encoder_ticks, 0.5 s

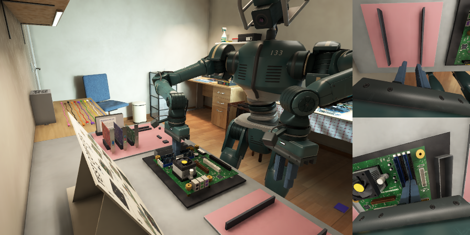R joints 67 38 -82 97 -108 86 76, 459 -155 64, 0 0 -100, -29 -96 0, 1. L joints 106 43 -123 98 -80 68 18, 476 229 131, -1 1 -100, -52 -85 0, 24. Torso joints 419. Base. Camera 1000 318 443, -71 -63 -31, -66 75 1
2813,2475,1117,3154,814,3030,2909,1,3259,2533,648,3161,1137,2818,2254,24,419,0,0,2048

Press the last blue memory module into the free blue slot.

2814,2476,1119,3155,815,3031,2910,0,3258,2533,648,3161,1135,2817,2255,24,420,0,0,2048
